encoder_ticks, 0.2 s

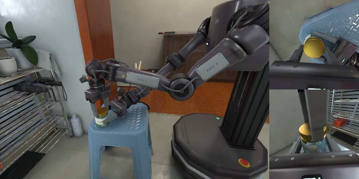R joints 45 -13 -74 32 7 10 -136, 640 247 500, 63 75 -21, 77 -64 0, 66. L joints 42 3 -5 62 21 -105 139, 637 245 546, 0 0 -100, -39 -92 0, 61. Torso joints 400. Camera 363 742 901, 19 -89 -42, -98 -20 -3
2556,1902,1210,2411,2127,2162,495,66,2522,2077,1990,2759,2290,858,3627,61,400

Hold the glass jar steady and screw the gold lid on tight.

2558,1901,1210,2408,2124,2163,496,56,2513,2070,2028,2766,2174,866,3444,52,399
